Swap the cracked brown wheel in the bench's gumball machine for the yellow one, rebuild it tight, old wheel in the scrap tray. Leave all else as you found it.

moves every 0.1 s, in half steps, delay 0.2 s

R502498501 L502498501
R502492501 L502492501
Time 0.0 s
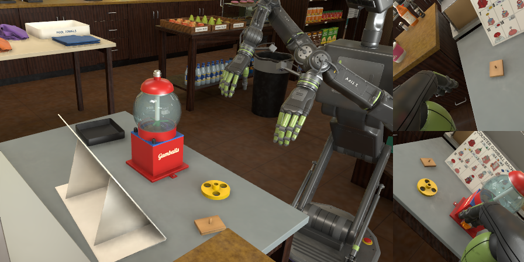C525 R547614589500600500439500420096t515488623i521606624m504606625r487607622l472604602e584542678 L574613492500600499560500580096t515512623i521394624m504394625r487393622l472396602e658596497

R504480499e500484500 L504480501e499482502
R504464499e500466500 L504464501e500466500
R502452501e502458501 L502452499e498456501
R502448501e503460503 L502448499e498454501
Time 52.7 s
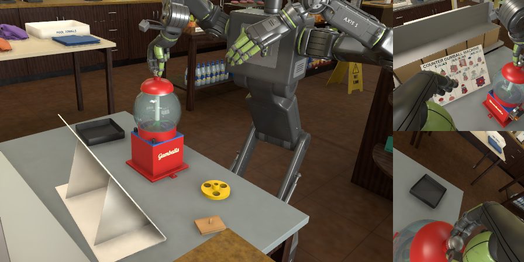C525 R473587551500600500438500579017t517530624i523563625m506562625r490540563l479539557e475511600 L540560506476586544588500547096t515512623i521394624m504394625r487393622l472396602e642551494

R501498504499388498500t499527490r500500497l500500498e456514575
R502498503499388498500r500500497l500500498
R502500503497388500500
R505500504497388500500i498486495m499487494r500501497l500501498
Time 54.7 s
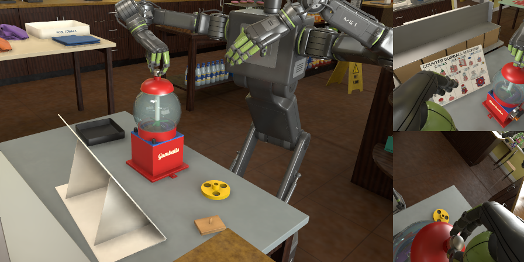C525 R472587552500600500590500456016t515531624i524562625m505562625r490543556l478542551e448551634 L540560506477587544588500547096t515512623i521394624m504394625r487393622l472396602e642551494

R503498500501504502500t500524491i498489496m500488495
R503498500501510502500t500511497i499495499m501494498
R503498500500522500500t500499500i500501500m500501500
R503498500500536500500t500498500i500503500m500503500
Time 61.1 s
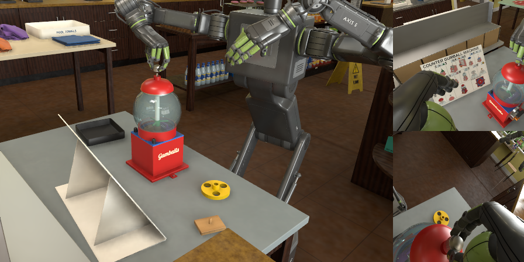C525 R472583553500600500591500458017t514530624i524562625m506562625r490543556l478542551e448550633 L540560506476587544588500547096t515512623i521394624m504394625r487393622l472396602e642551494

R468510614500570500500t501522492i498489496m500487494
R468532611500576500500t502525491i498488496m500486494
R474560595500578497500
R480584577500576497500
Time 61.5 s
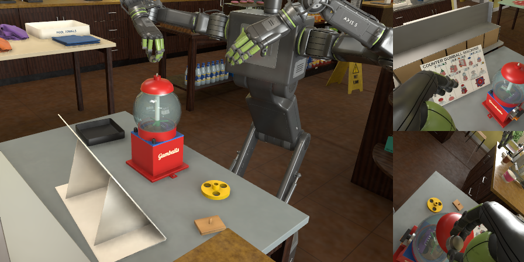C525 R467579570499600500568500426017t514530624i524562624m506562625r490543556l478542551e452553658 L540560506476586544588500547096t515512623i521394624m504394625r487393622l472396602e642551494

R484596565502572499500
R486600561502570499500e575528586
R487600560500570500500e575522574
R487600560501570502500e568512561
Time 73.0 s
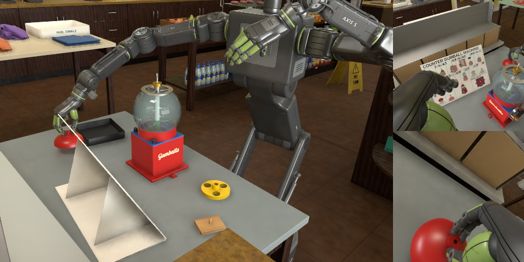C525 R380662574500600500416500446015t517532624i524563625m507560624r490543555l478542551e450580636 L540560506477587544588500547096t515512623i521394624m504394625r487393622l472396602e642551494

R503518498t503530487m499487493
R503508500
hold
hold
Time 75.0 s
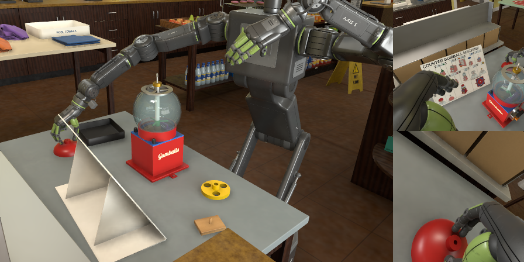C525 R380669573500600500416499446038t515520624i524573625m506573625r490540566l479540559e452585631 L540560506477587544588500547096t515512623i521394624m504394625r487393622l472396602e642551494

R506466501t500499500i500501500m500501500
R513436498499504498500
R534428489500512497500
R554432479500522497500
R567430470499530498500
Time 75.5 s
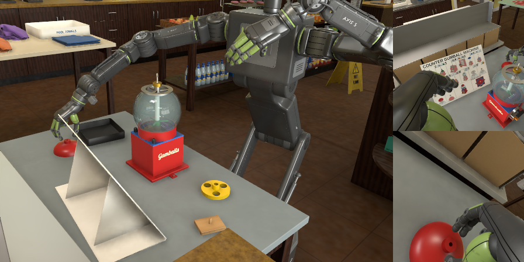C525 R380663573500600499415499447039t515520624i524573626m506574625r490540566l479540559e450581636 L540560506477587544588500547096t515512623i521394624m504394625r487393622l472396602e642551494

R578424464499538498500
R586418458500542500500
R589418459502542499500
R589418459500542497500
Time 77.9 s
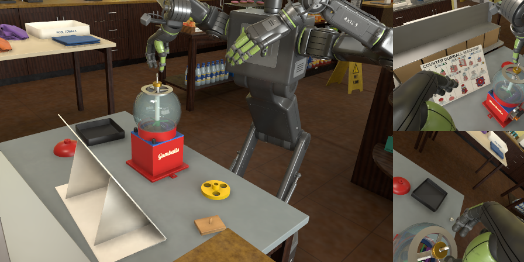C525 R472582552499600500441499581039t515520624i524574626m506574625r490540566l479540559e467519602 L540560506476586544588500547096t515512623i521394624m504394625r487393622l472396602e642551494

R501500504
hold
hold
hold
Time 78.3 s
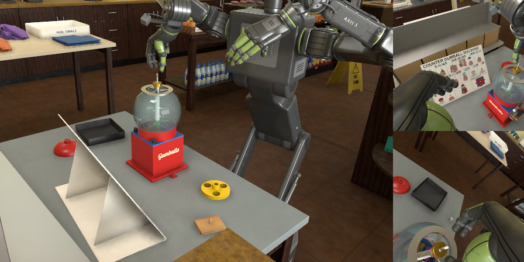C525 R473582552500600500441500581039t515520624i524574626m506574625r490540566l479540559e467519602 L540560506476586544588500547096t515512623i521394624m504394625r487393622l472396602e642551494

R501512502500520500500e512494489
R502528503500540500500e524484479
R503538500500542500500e540472473
R501540502497534500500e549466468
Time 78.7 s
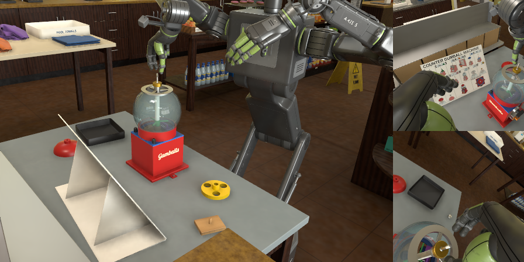C525 R473584552500600500450500587039t515520624i524574626m506574625r490540566l479540559e468519601 L540560506476587544588500547096t515512623i521394624m504394625r487393622l472396602e642551494

R500540503498520501500e535480474
R498538504e514500479
R498524504e503506488
R500508503e500504497
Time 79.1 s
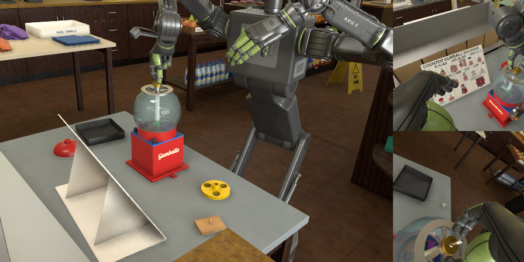C525 R473594551499600500469500595039t515520624i524574626m506574625r490540566l479540559e476513596 L540560506476586544588500547096t515512623i521394624m504394625r487393622l472396602e642551494

Re500502500
R501498504
Rt500506500i500494500m500494500
R500498503t500512500i500488500m500488500
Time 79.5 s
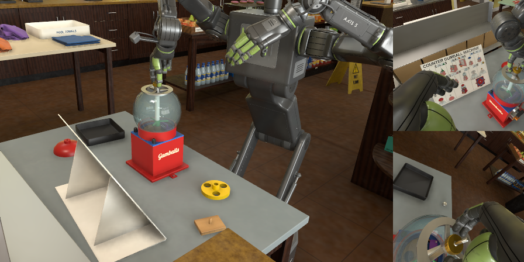C525 R473596551499600500469500595039t515520624i524574626m506574625r490540566l479540559e477514594 L540560506476586544588500547096t515512623i521394624m504394625r487393622l472396602e642551494

Ri500488500m500488500
Rt500509500i500494500m500494500
Rt500504499i499496499m500498499
Rt502516495i498491497m500492496r500501498l500500498
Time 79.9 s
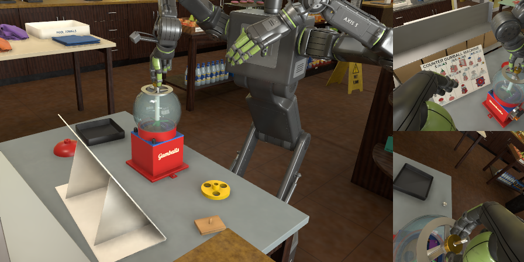C525 R473596552499600500469500595024t515526625i524565626m506564626r490540566l479540559e477514594 L540560506476586544588500547096t515512623i521394624m504394625r487393622l472396602e642551494

Rt503527490i497485495m500487494r500500497
Rt503531488i497483494m500486493l501500497
Rt504531488i497482494m499485494r500500497
Rr500500497l501501498
Rl500500498
Rr500500497l500500498
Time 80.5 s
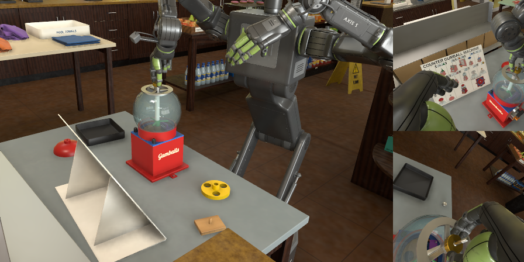C525 R473596551499600500469500595021t515528624i523564626m506563625r490540562l479540556e477514594 L540560506476586544588500547096t515512623i521394624m504394625r487393622l472396602e642551494

hold
Rr500501497l500501498
hold
hold
R498498504t503531488r500501498l500501498
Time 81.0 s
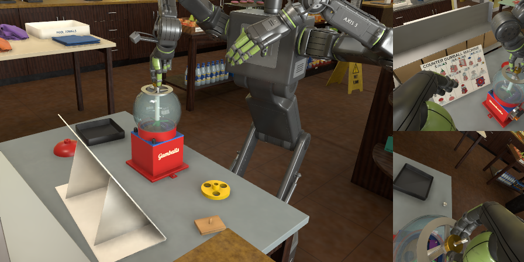C525 R473596551499600500469500595021t515528624i523564626m505563625r490540559l479540554e477514594 L540560506476586544588500547096t515512623i521394624m504394625r487393622l472396602e642551494

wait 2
R498498504499496498500t504534486i498481493m500484493r499502499
R499498506499488498500
R501498504500474500500t504535485
R498498504500458500500
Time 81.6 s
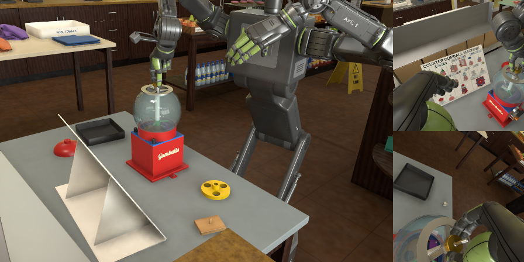C525 R473596551500600500466500594020t515528624i524563626m505563625r490542556l478542551e477514595 L540560506476586544588500547096t515512623i521394624m504394625r487393622l472396602e642551494

R499500506500430500500e490492523
R499500506500404500500e471500542
R500500507500390500500e450518557
R500500507499388498500e438530571
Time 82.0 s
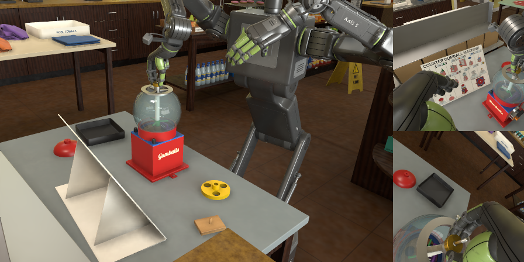C525 R473596552500600500431500572020t516528624i525563626m505562625r490543556l478542551e476512598 L540560506476586544588500547096t515512623i521394624m504394625r487393622l472396602e642551494

R502502506499388498500e436540581
R502502506497388500500
R504502505497388500500t500534486i496481493
R505502504500388500500e451562609
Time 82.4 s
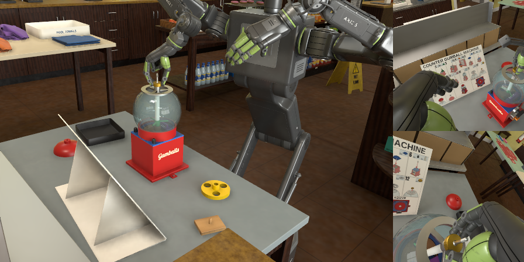C525 R472596552500600500400500508020t517528624i525564626m505562625r490543556l478542551e464517613 L540560506476586544588500547096t515512623i521394624m504394625r487393622l472396602e642551494

R505502504500392500500
R505500504497396500500
R505500504497404500500
R504500502497414500500
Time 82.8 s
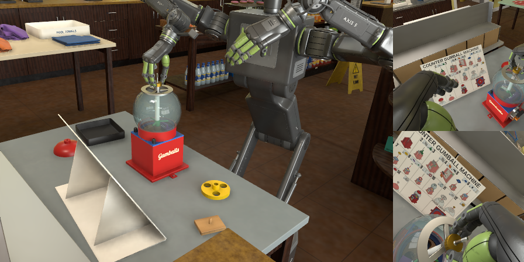C525 R472596551499600500426500433020t516529624i525564626m505563626r490543556l478542551e454529635 L540560506476586544588500547096t515512623i521394624m504394625r487393622l472396602e642551494

R504500502499420498500
R503500500499422498500
R500500500497424500500i496480492m501482491e492538509
R500498500497424500500e488548494
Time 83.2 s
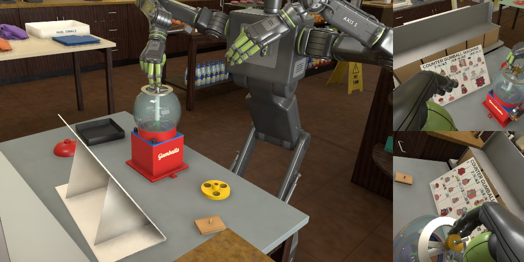C525 R472596552499600500491500400020t515529624i525564626m505564626r490543556l478542551e452539649 L540560506476587544588500547096t515512623i521394624m504394625r487393622l472396602e642551494

R500500500500418500500e485552476
R500500500501414502500e484552459
R501500502500406503500m498483492
R501500502498396501500
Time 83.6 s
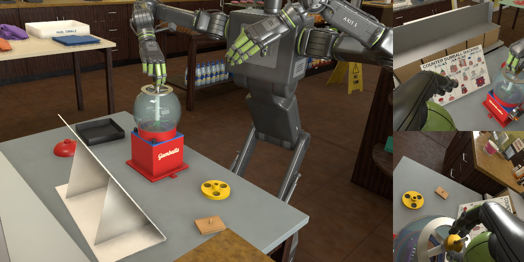C525 R472596551500600500541500409020t515529624i526563626m508564626r490543556l478542551e450548648 L540560506476587544588500547096t515512623i521394624m504394625r487393622l472396602e642551494

R500500500500418500500
R500500500500462500500
hold
Rt504534485
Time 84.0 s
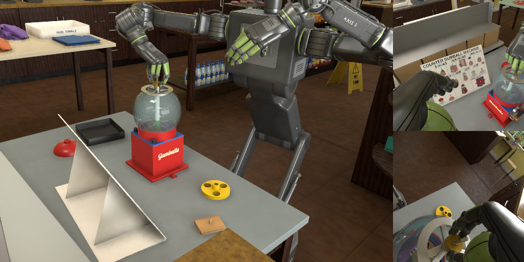C525 R472596551500600500590500456020t515529624i526563625m507564625r490543556l478542551e448553634 L540560506476587544588500547096t515512623i521394624m504394625r487393622l472396602e642551494

Rt504532487
R500500500500502500500t502516495i497491497m499492497
R500500500500506500500t500499500i500501500m500501500
R500500503500516500500t500498500i500502500m500502500
R500500503498528501500t500496500i500504500m501504500
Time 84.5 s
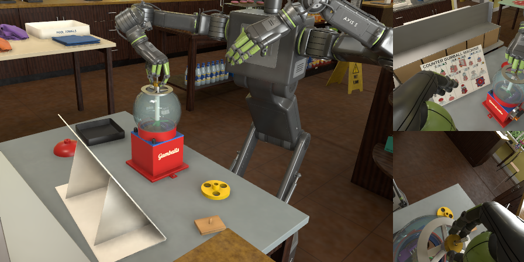C525 R472596551500600500591500459020t515528624i526563626m507564625r490543556l478542551e448554633 L540560506476587544588500547096t515512623i521394624m504394625r487393622l472396602e642551494

R500500503500554500500t500495500i499506500m500506500r500498502l500499502
R501498504500584500500t500496500i499506499r500499504l500499503
R504496505500594500500t500499500i498503500m499502500r500498507l501497504e508484561
R505494504499590498500t500501500i498500500l501499505
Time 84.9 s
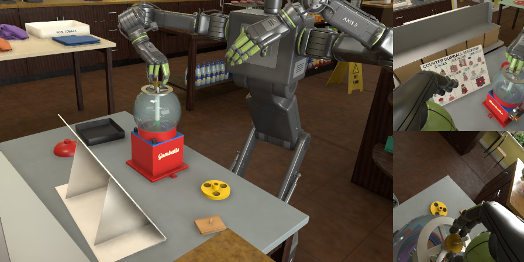C525 R472596551500600500579500438029t515524624i526568626m507568626r490543556l478542551e448554639 L540560506476586544588500547096t515512623i521394624m504394625r487393622l472396602e642551494

R507496502499584498500r500500504
R506500501500582497500m500499500r500500502l500500503e505482514
R504498499502582499500r500500502
R503498500502584499500r500500502l500500502
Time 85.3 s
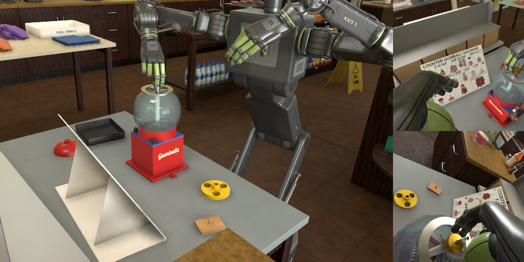C525 R472596552499600500522500402032t515523624i524570626m506570626r490541563l479540557e450551650 L540560507476587544588500547096t515512623i521394624m504394625r487393622l472396602e642551494

R501498502500588500500r500500502e499468458
R501498502500592500500l501500501
R501498502503600500500r500499501
R500500500503608500500e510458390
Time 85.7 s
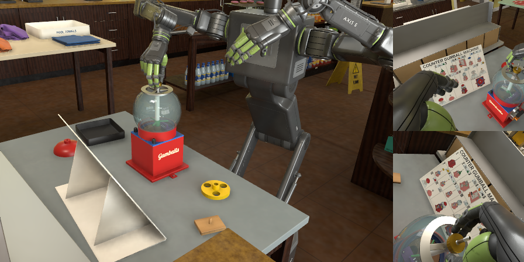C525 R472596552500600500459500409032t515523624i524570625m506570626r490541565l478539559e450545646 L540560506477587544588500547096t515512623i521394624m504394625r487393622l472396602e642551494

R500498500503612500500
R501498502503614500500e526462388
R501498502503614500500e542444396
R500498503503614500500e553436410
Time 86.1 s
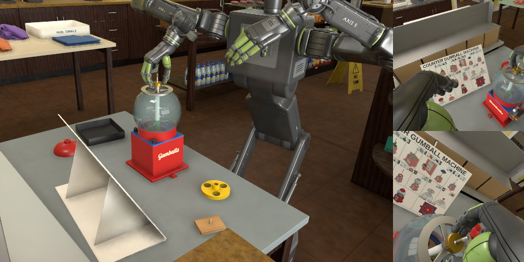C525 R472596552500600499411499454032t515523624i524570625m506570626r490540566l479539559e452537625 L540560506477587544588500547096t515512623i521394624m504394625r487393622l472396602e642552494

R500498503502614499500e554446425
R500496503500612500500e545468436
R498496501500596500500e537478452
R497498502500572500500e526486468
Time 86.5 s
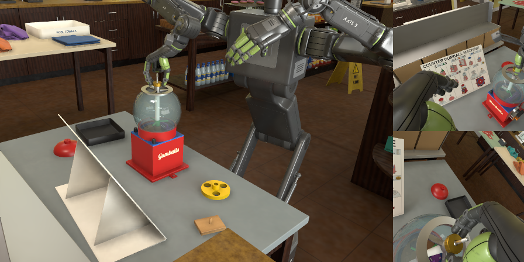C525 R472596552500600500411500546032t515523624i524570625m506570626r490540566l479539559e462526605 L540560506476586544588500547096t515512623i521394624m504394625r487393622l472396602e642551494

R500498503500558500500e531476474
R500498503500554500500e556450471
R498496501500540500500e555452476
hold
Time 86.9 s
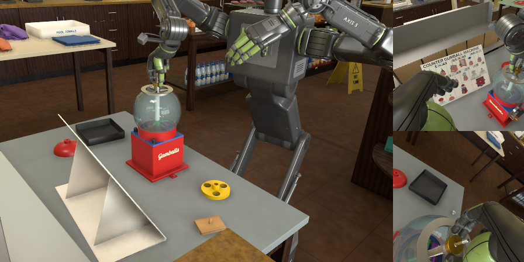C525 R472596552500600500448500585032t515523624i524570625m506570626r490540566l479539559e469521598 L540560506476586544588500547096t515512623i521394624m504394625r487393622l472396602e642551494

R500498503499502498500
hold
hold
R501498504500500500500
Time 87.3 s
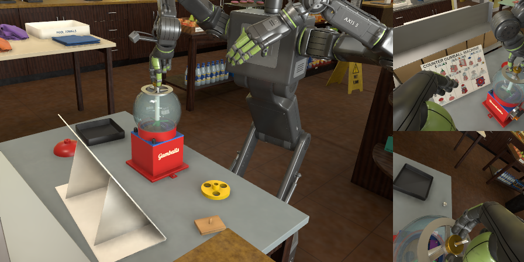C525 R473596551500600500469500595032t515523624i524570625m506570626r490540566l479539559e476514595 L540560506476586544588500547096t515512623i521394624m504394625r487393622l472396602e642551494

R502498503t500507500i500495500m500494500
R501498502500498500500t500510500
R500500503500494500500t500505500i500494500m500494500
R501500504500490500500t500498500i500494500m500499499
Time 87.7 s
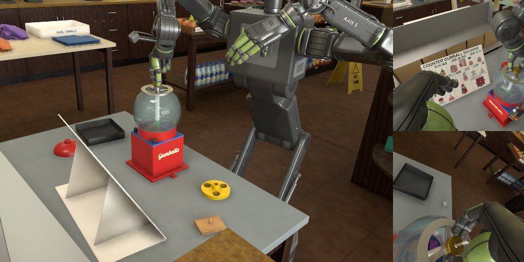C525 R472596551500600500469500595030t515524624i524569626m506569626r490540566l479539559e476514595 L540560506476586544588500547096t515512623i521394624m504394625r487393622l472396602e642551494

R499500506500486500500t501508498i499497499m500495498r500500499
R500500503500476500500t501520494i499493497m500491496r500500497l500500498
R501498502500460500500t502531489i498490496m499487495
R501498504500430500500t501523493i499492498m499491497r500500497l501500497
